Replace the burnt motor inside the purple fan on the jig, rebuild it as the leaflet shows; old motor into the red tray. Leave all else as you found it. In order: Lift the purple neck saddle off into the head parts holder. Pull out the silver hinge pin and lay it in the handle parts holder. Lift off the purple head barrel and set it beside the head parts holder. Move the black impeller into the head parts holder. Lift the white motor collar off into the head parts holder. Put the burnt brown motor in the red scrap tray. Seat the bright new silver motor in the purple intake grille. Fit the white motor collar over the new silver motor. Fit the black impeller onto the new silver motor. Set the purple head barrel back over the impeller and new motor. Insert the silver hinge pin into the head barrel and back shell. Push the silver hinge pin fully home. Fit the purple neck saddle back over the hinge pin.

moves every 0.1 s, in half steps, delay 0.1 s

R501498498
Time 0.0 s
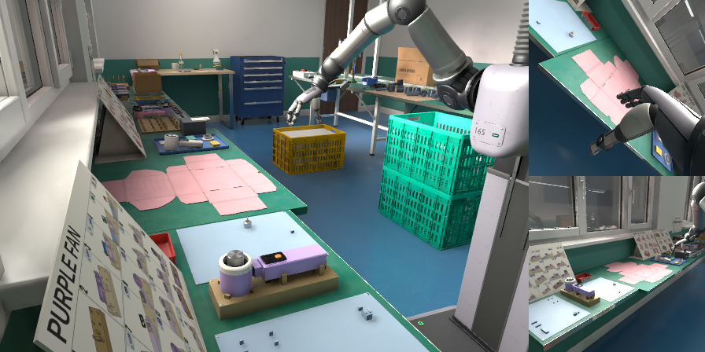C520 R536563547500600500405500468080t513490603i518589604m503590605r489590602e594478508

Rm500499500
Ri498500500m500484499r500491501
Ri496500500m500463488r500464495
Ri496500500m501453468r502447473
R503498499i497500500m502465463r502457456
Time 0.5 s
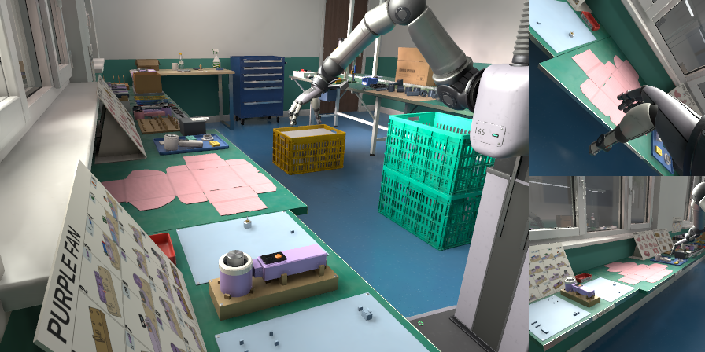C520 R536563547500600500405500468068t513490603i514589604m504552592r489553596e594478508

Rr502481464
Rm501496489r501496482
Rm500499495r500499494
Rm500500496r500500495
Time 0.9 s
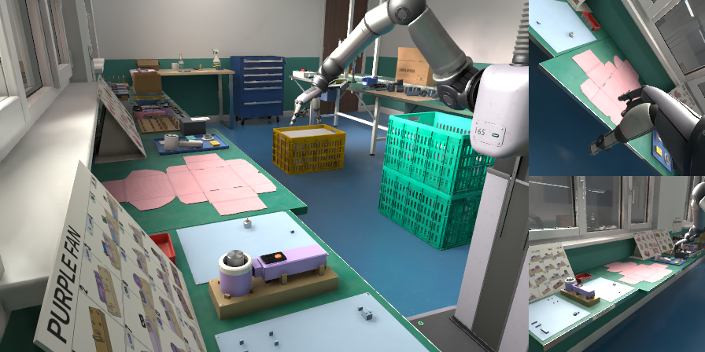C520 R536563547500600500405500468060t513489603i513589604m505536566r492533559e594478508

R500498496
R494498487499498504500r500501498
R484498473495494507500
R472496454492488510500e496504492
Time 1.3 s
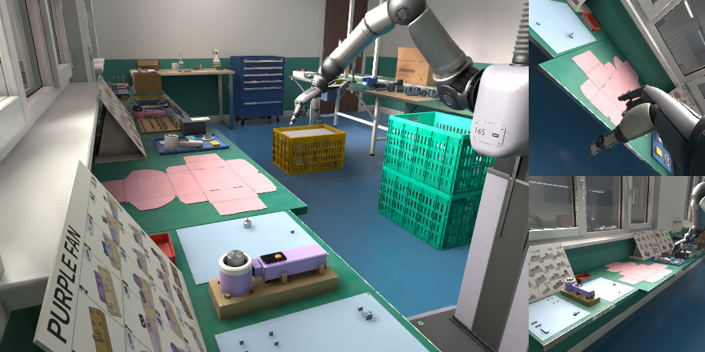C520 R535563545498600499406498466060t513489603i513589604m505536563r491534556e594478508

R461494432490484515500e495508485
R451492409486480520500e493510478
R444488387481476527500e494510476
R439484364476472531500e493510474
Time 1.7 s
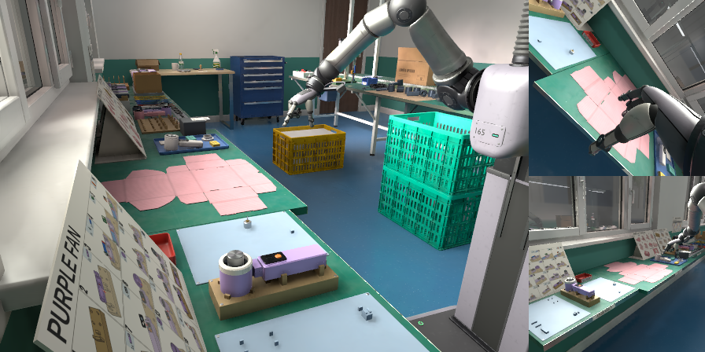C520 R526561531488599490411485457060t513489603i513589604m505536563r491534556e593480504

R438480345473470537500e491512471
R441474327468470541500e493514467
R447468310464470546500e492518463
R455462298459472549500e494520459
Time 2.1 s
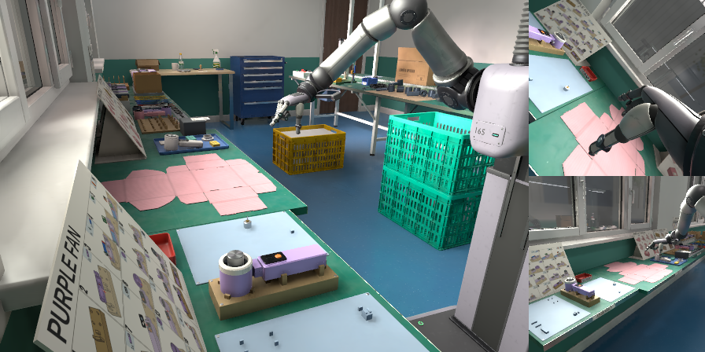C520 R515557502470590470426458447060t513489603i513589604m505536563r491534556e592482498

R467454289455476552500e495522456
R482448289451480552500e496524454
R496442292446488553500
R510442301445496550500
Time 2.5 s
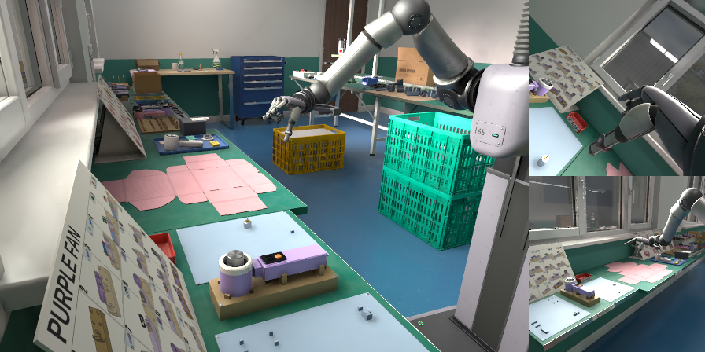C520 R510547461449562440454421459060t513489603i513589604m505536563r491534556e591486490

R521446316443508545500
R527456341440520540500
R524474379441536532500
R515498420443552522500
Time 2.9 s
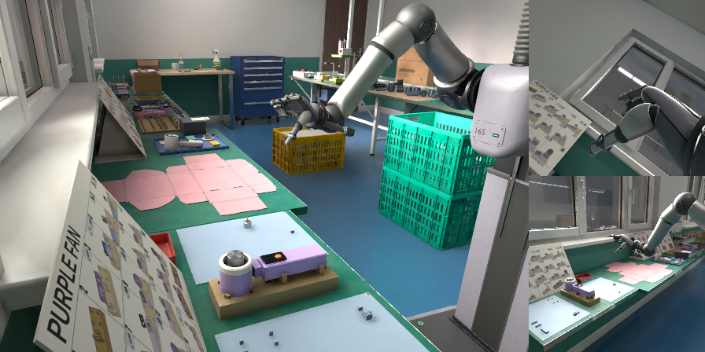C520 R512539436433529432470405489060t513489603i513589604m505536563r491534556e591492481

R503524463446568512500
R499550504451582499500e470576476
R496564539456594486500
R495564571460600470500
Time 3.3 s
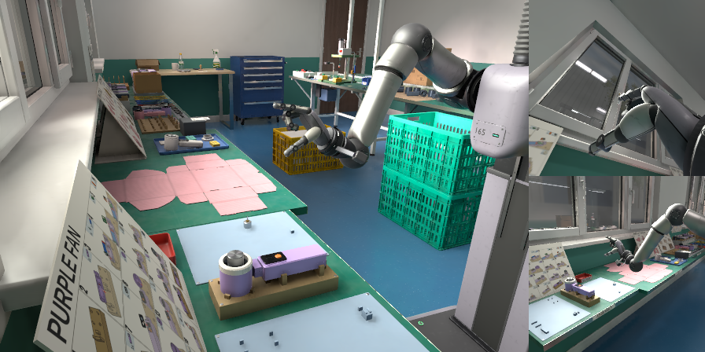C520 R511545434408511463477407530060t513489603i513589604m505536563r491534556e587504476

R498554593462602458500
R502544603461598449500
R512538600458592442500e483500528
R522534589455584436500e486490531
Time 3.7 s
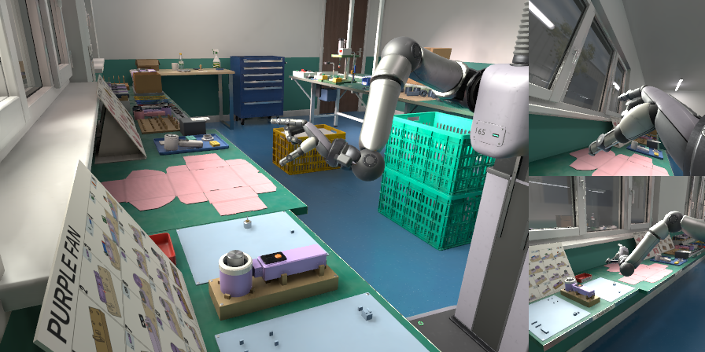C520 R511555453407535514481424563060t513489603i513589604m505536563r491534556e583508480

R536532569455574432500e487484534
R548530550455564432500e489484536
R557528530455554432500e489486534
R562524512457546433500e492488533
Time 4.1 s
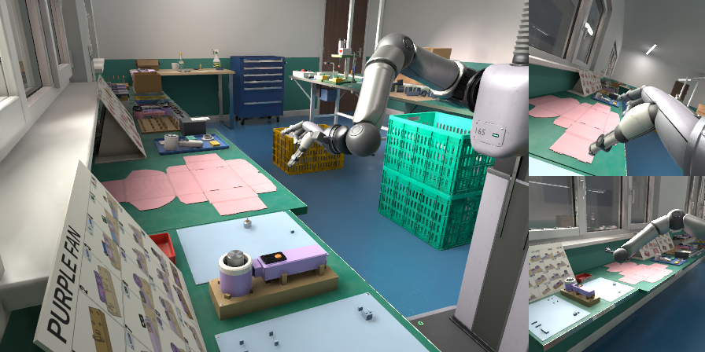C520 R519562463439573531487452587060t513489603i513589604m505536563r491534556e581506486

R563516498457536437500e493488531
R561506486458530442500e493490530
R556500480462524447500e495492526
R551494478464518453500e496490522
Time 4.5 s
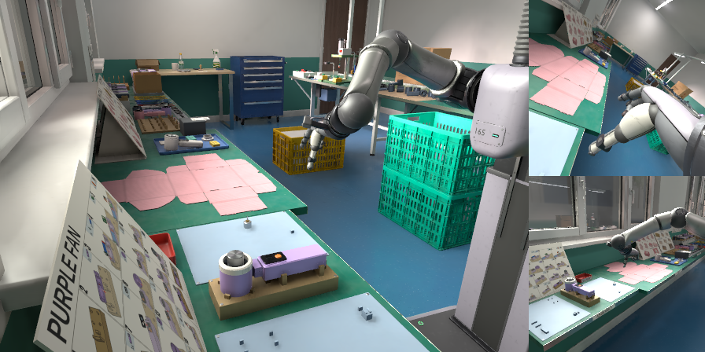C520 R532565461478596516493482598060t513489603i513589604m505536563r491534556e580504491

R544490478470512461500
R536488479474510467500
R528488483481506476500
R519492488487504482500
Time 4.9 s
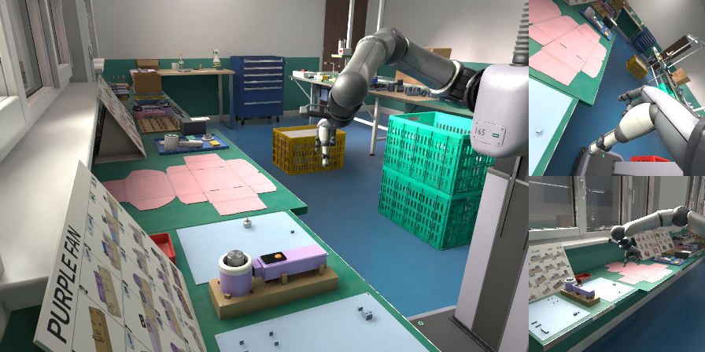C520 R538563457496600503496496600060t513489603i513589604m505536563r491534556e579503493

R511494493493502491500
hold
hold
hold
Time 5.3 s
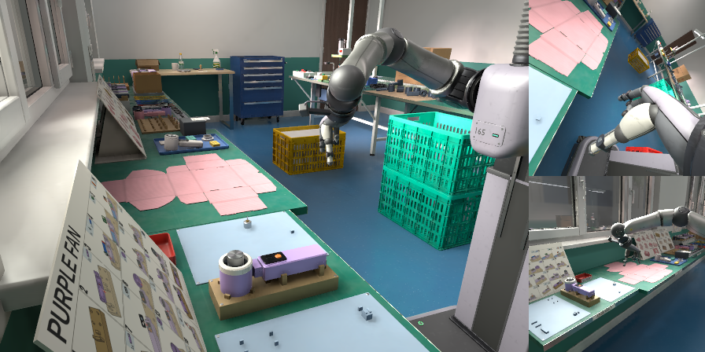C520 R539563456500600500497500600060t513489603i513589604m505536563r491534556e579503494

hold
hold
R504498500
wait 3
B501500501
B507499506
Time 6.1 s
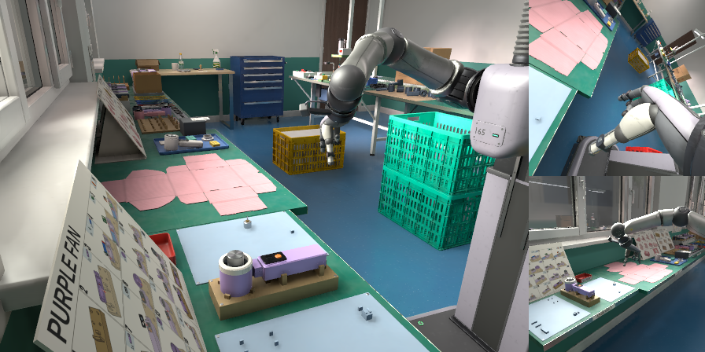C520 R539563456500600500497500600060t513489603i513589604m505536563r491534556e579503494

B518498515
B531496526
B543495536
B553494543
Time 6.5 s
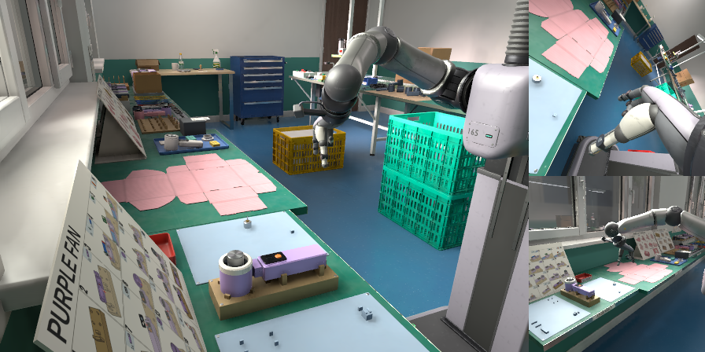C520 R530562445500600500490500599060t513489603i513589604m505536563r491534556e566503485

B559494549
B563494552
B563494552
B560494550
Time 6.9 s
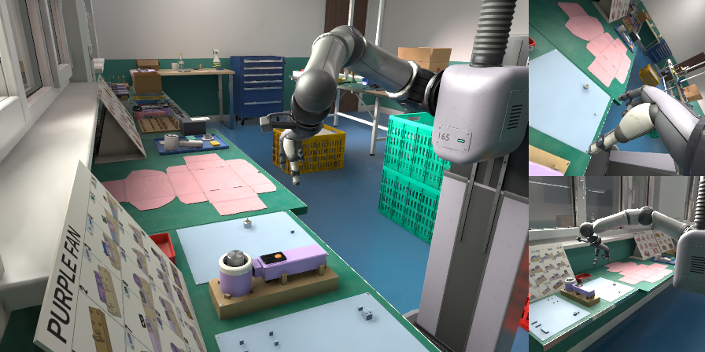C520 R511563417500600500475500597060t513489603i513589604m505536563r491534556e541503462

B554495546
B546495539
B536496530
B523497519
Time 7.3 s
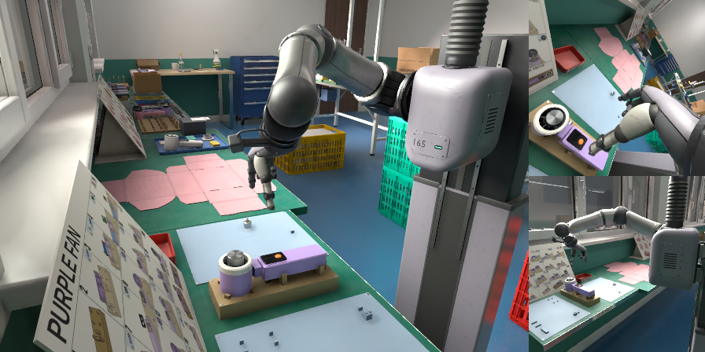C520 R499563393500600500463500593060t513489603i513589604m505536563r491534556e525502442

B510499508
hold
hold
hold
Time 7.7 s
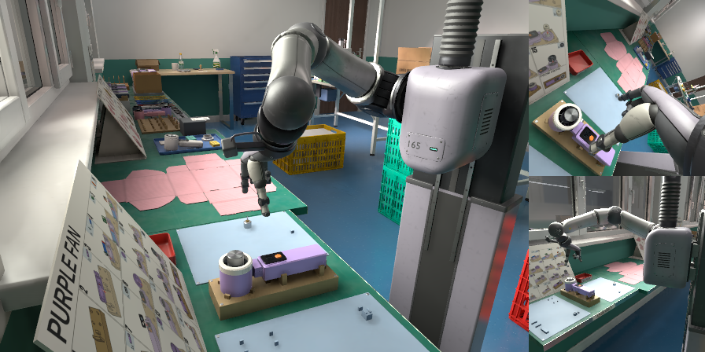C520 R499562390500600500462500593060t513489603i513589604m505536563r491534556e523502439

hold
hold
hold
R504496501
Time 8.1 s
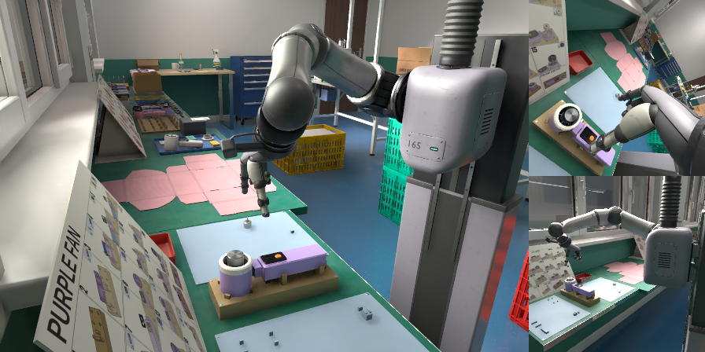C520 R499563390500600500462500593060t513489603i513589604m505536563r491534556e523503439

hold
hold
hold
R502502501
R502514501e500516500
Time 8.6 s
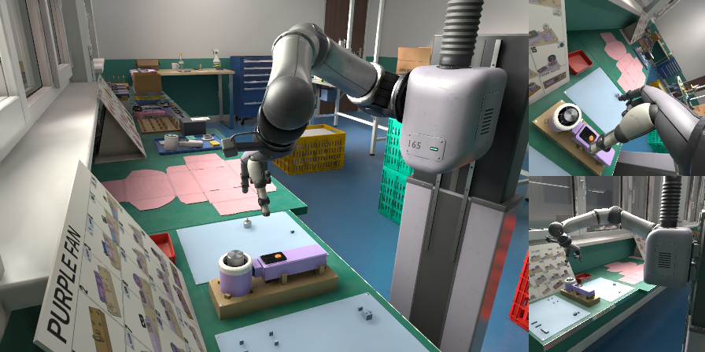C520 R499563390500600500462500593060t513489603i513589604m505536563r491534556e523503439

R502532501e500534500
R502544501e500546500
R503542499e500544500
R503528499e500530500
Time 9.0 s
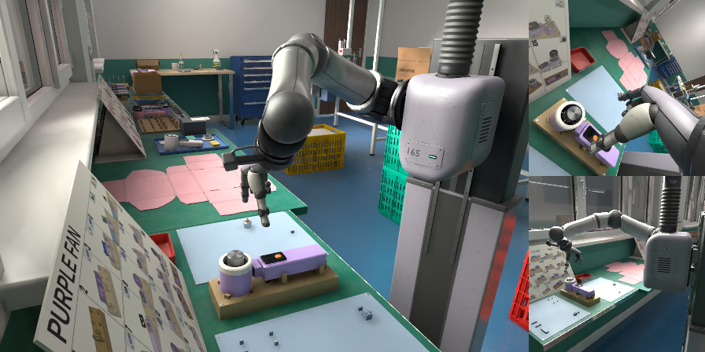C520 R499569390500600500462500593060t513489603i513589604m505536563r491534556e523509439

hold
R502502501
hold
hold
R502510501t500505501i500496501
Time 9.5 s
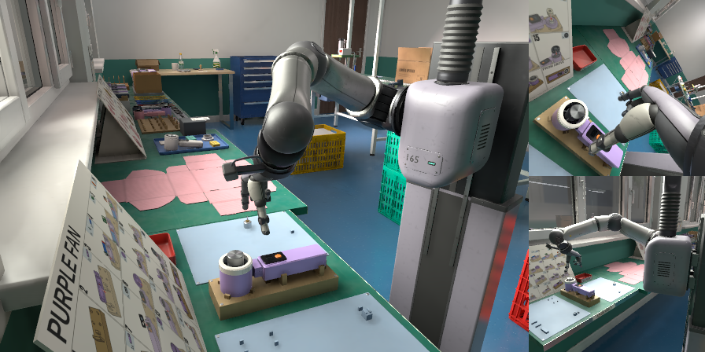C520 R499571390500600500462500593060t513489603i513589604m505536563r491534556e523511439

R502522501t500512501i500489501e504504495
R500532500t500513501i500487501e509502488
R501534498t500512500i500487500
R501534498t500512500i500488500
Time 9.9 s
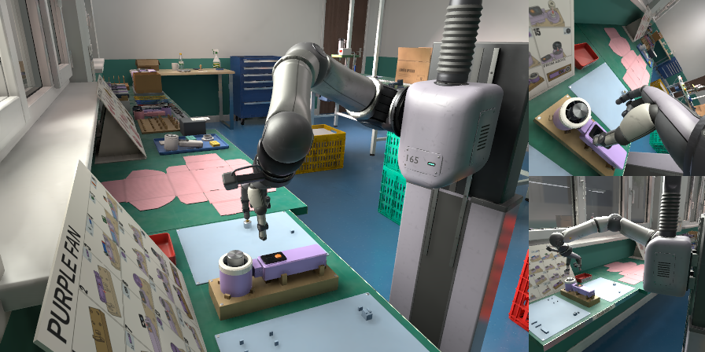C520 R498577390500600500462500593037t513505605i513573605m505536563r491534556e523511438

R500536500t500504500i500496500
R500536500t501515499i501486499m500500498r500500498
R500536500t500503500i500497500m500500499r501500500
R500534500t500499500r500500501
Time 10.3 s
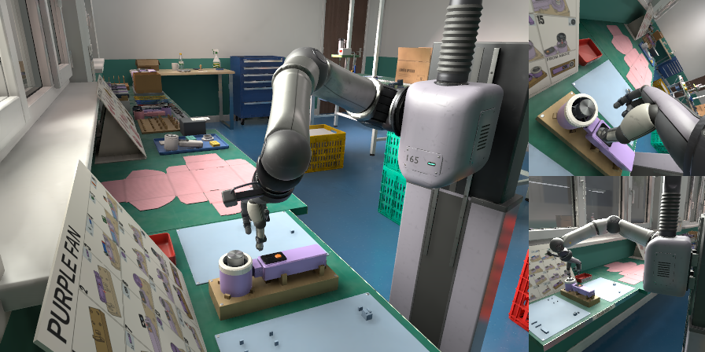C520 R498582390500600500462500593021t513515604i513562605m505536562r492534555e523514437

R502530501t499498500m500500501r500500501
R502520501
Rt500501500
hold
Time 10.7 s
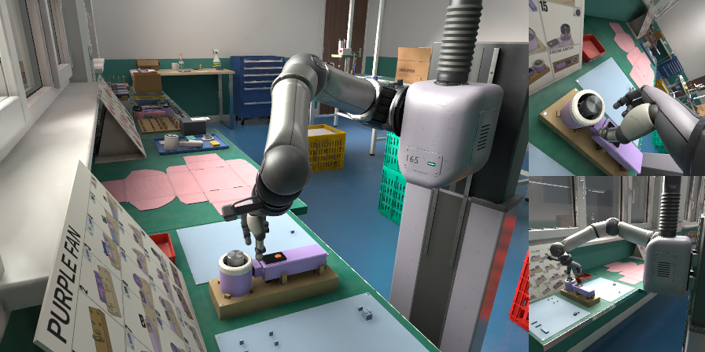C520 R498586390500600500462500593025t512513604i513566605m505536562r492534556e523517436

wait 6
R504512495t500504500i500497500
R507528492500498500500t500510499i500491499m500500498r500500498
R507540492t500505500i500496500m500500499r500500499
R504538495t500498500i500502500m500500501r500500501
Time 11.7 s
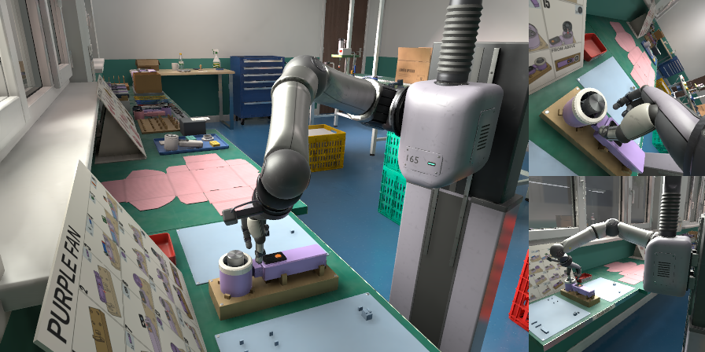C520 R499589389500600500462500592017t513518604i513560605m505536561r492534555e523519435

R503526499m500500501r500500501
hold
hold
hold
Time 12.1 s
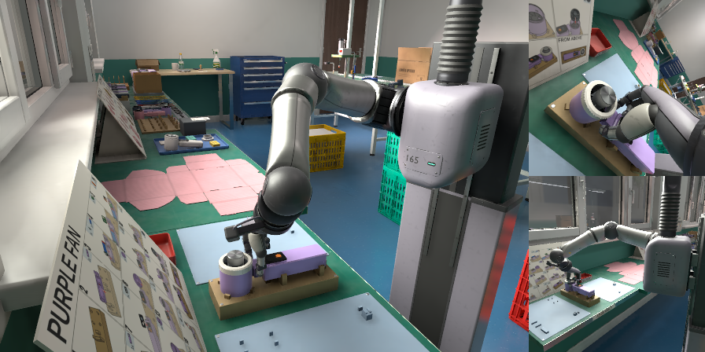C520 R499594389500600500461500592023t513515604i513564605m505536562r492534556e523521434

hold
Rt500506500i500496500
hold
Ri500496500
Rt500504500i500496500
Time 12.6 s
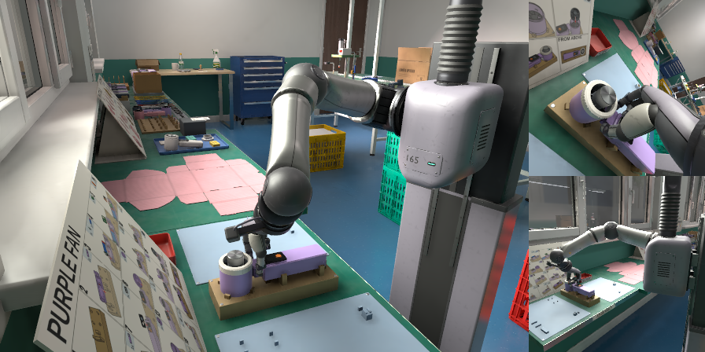C520 R499594389500600500461500592016t513520604i513561605m505536562r492534556e523521434

Rt500504500i500496500
Rt500504499i500496499
Rt501511497i501489497m500500498r500500498
Rt501518495i502482495m500500497
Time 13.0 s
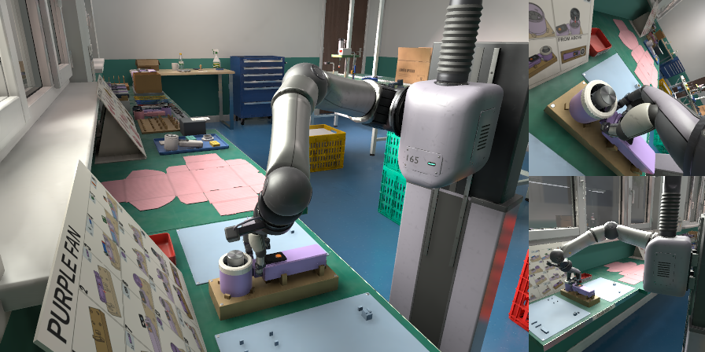C520 R499594389500600500461500592014t513521604i513559605m505536562r492534555e523521434

R502498501500504500500t501519494i502482495r500500497
R502498501500512500500t502519494i503481494m500500497
R502498501500522500500r500500498
R502498501500530500500t502519494m500500497r500500498
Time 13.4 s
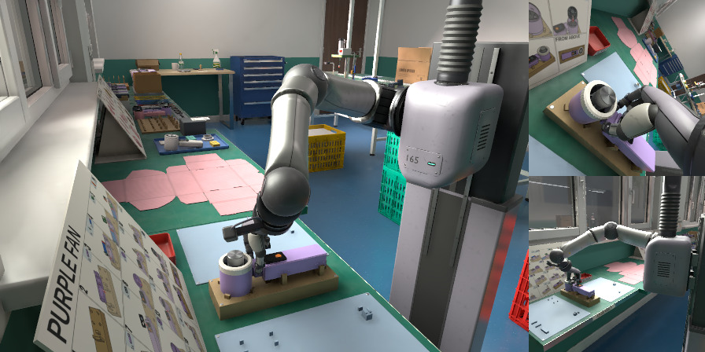C520 R499594389500600500467500594013t512522604i514559605m505536558r492534552e523522433

R504498500500532500500r500500498
R504498500500528500500
R504498500500520500500t505519494m500500498r500500498
hold
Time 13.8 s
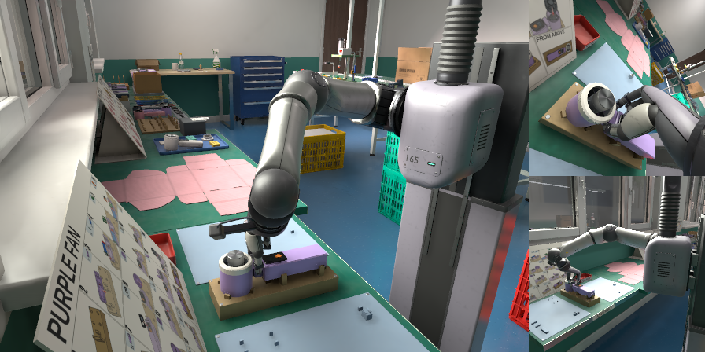C520 R499594389500600500483500599013t510522604i515559605m505536556r492534550e523525432

hold
Rt507519494m500501498r500501498
hold
R502498501
hold
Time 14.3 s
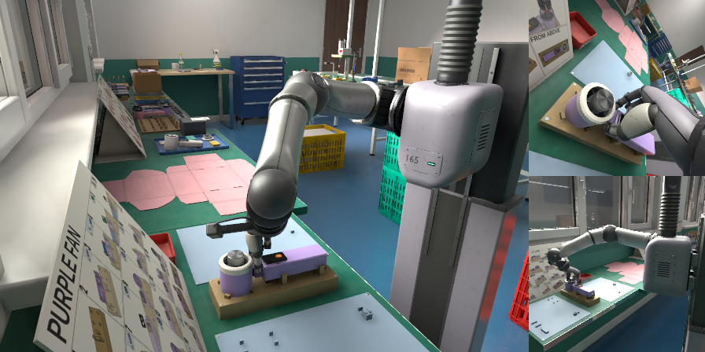C520 R499594389500600500484500599013t511522604i515559605m505537553r492535547e523525432

R502498501499492502500t506519494i500481494r500501499
R502496501499484502500
R502496501500474500500
R504494501500468500500
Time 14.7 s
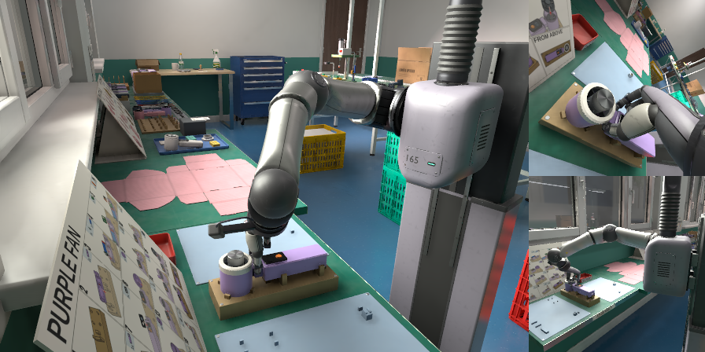C520 R499594389500600500479500598013t512522604i512559605m505537553r492536547e523523433

R504494501500464500500
R502492501500466500500
R502492501500468500500
R503490499500474500500
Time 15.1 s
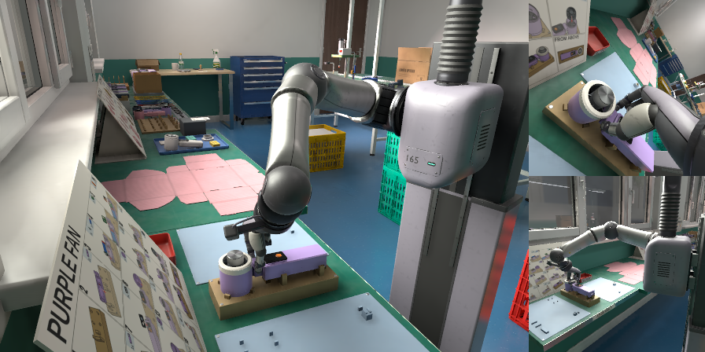C520 R499593389500600500459500591013t516522604i512558605m505537553r492536546e522520435

R504488500500488500500
R504486501500504500500t499519494i503482495
hold
hold
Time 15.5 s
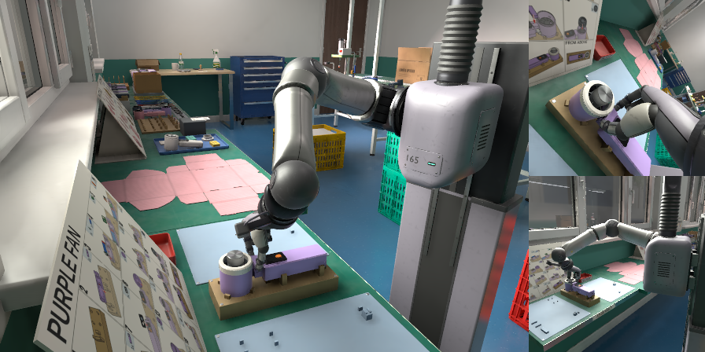C520 R499591389500600500454500589013t516522604i512559605m505537553r492536546e522518435

hold
hold
R506484513500502500500
R509470533
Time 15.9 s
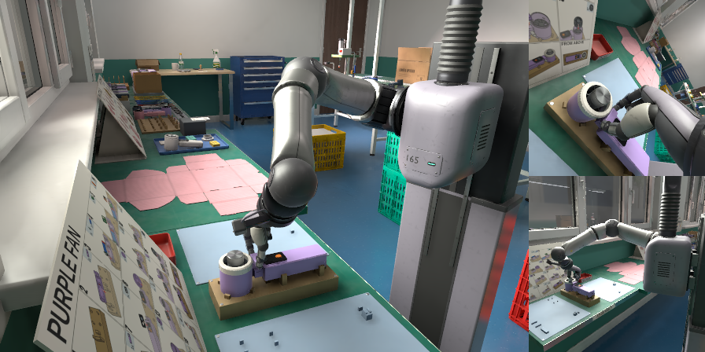C520 R499591389500600500455500589013t515522604i512559605m505537553r492536546e522518436

R515470569500504500500
R522484602500506500500t499519494i503481494
R524498624500508500500
R527512627500510500500
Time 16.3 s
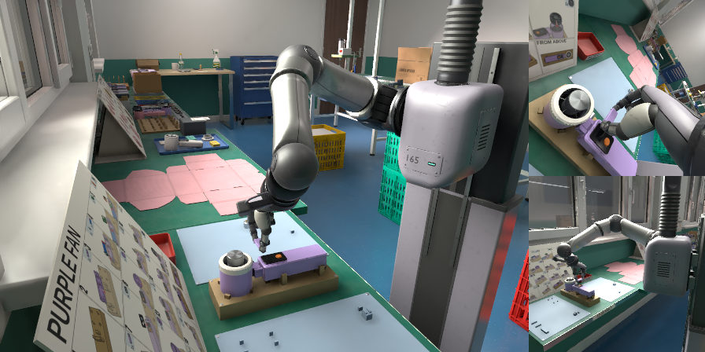C520 R502587401500600500457500590013t514522604i512559605m505537553r492536546e518509449

R524544607
R519578580
R511596545503504499500
R506592519
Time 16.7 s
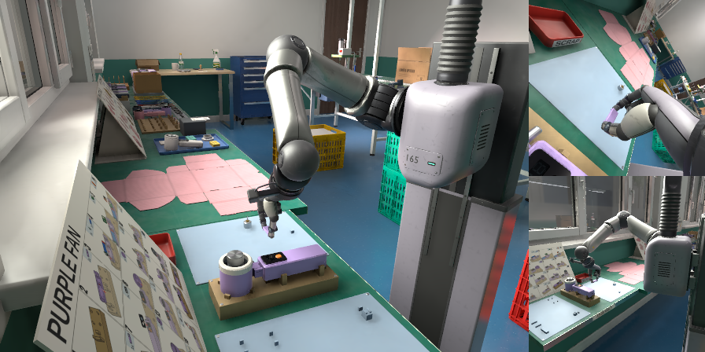C520 R505596419500600500460500592013t513522604i512559605m505537553r492536546e513511457

R502572505500502500500
R502548501
R502526501
R502510501
